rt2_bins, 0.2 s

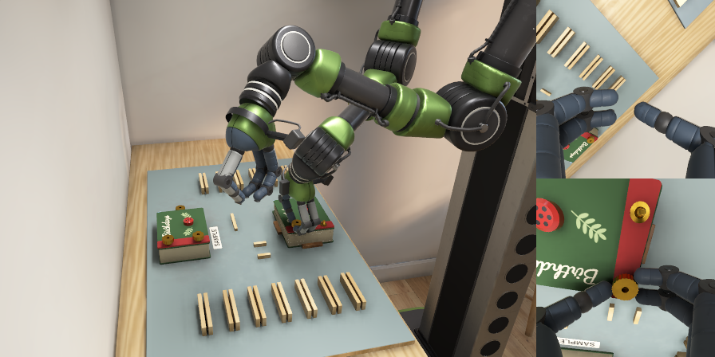R 454 30 879, -1 1 -100, -28 96 1, 20, tips 0 -21 129, 12 16 130, -12 16 130. L 617 267 1112, 12 18 -98, 75 63 21, 16, tips 0 17 129, 12 -16 131, -12 -16 131. Base. Camera 726 867 1484, -21 -85 -48, -97 23 1

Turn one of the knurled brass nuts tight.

0 128 128 128 129 127 219 213 128 128 128 128 128 128 128 128 128 128 128 128 128 128 128 224 128 128 128 128 128 128 128 128 128 128 128 128
